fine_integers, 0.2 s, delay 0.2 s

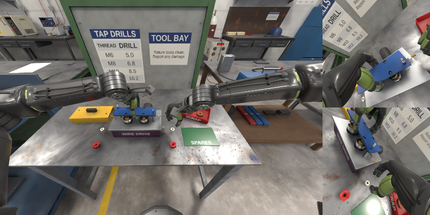R 471 -60 924, 0 0 -100, 82 58 0, 36, tips 15 21 124, 23 72 125, 6 72 126, -10 40 67, -22 39 59. L 501 126 968, 1 2 -100, -100 -1 -1, 52, tips 15 -13 124, 24 -80 125, 7 -80 126, -10 -43 56, -22 -41 51. Base. Head 0 40. Camera 108 0 1318, 76 0 -64, 0 -100 0
47052,-6038,92429,-14464,-27880,-30,3573,1531,2136,12407,2349,7190,12519,622,7227,12567,-984,4020,6651,-2167,3887,5931,50127,12568,96791,-22144,21959,108,5211,1522,-1269,12428,2389,-7977,12530,659,-7983,12593,-1036,-4292,5564,-2197,-4131,5076,0,0,0,2,6983

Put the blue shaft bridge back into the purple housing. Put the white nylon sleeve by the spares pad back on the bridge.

47036,-6039,92434,-14465,-27885,-17,3610,1544,2118,12408,2348,7211,12522,699,7264,12496,-986,4025,6677,-2149,3887,5916,50228,12580,96500,-22153,21944,104,3723,1756,-4369,11731,2233,-6512,12277,592,-6462,12211,-1050,-4318,5520,-2156,-4129,5085,11,2,1,5,6981
